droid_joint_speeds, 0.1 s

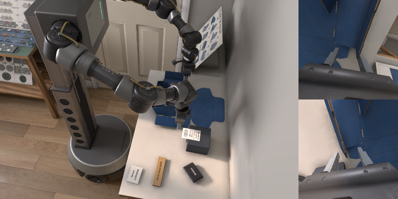R joints 67 17 -93 60 -66 -10 132, 578 -173 45, 1 9 -100, 3 100 9, 58. L joints 71 13 -103 57 -62 -3 133, 589 154 46, 1 -9 -100, 3 100 -9, 58. Torso joints 869. Base. Camera 542 -981 1156, -10 64 -76, 99 16 0

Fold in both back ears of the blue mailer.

[-0.03, -0.09, -0.02, -0.16, 0.05, 0.02, -0.07, 0.47, -0.03, -0.10, -0.01, -0.15, 0.02, 0.02, -0.04, 0.47, 0.002, 0.000, 0.000, 0.00]
